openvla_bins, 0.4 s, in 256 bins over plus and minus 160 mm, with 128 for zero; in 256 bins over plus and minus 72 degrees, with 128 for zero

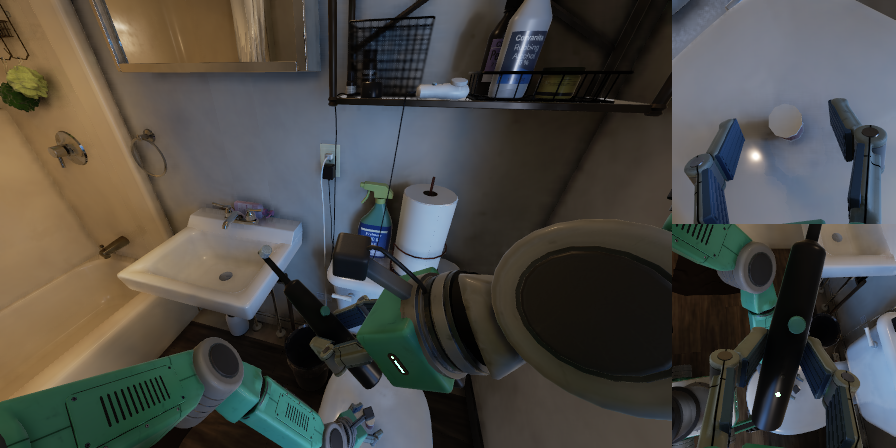R -3 122 265, -60 39 70, 54 -46 71, 27. L 96 580 702, 57 35 74, 61 42 -67, 69. Base. Head 14 32. Camera 1357, 0 -85 -53

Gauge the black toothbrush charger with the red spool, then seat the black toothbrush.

137 66 154 144 128 140 0 102 104 90 127 127 129 153 128 128 128 128 128
